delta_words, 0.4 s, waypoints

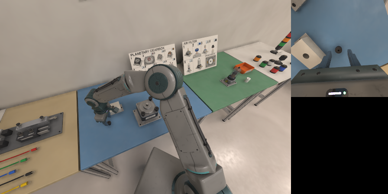R -238 619 329, 0 100 1, -11 1 -99, 48. Base. Head 26 50. Camera 690, 0 77 64, 100 0 0

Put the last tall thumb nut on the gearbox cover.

R left 3 down 11 away 2 tipaway 0 close 8 B500500500 E497498
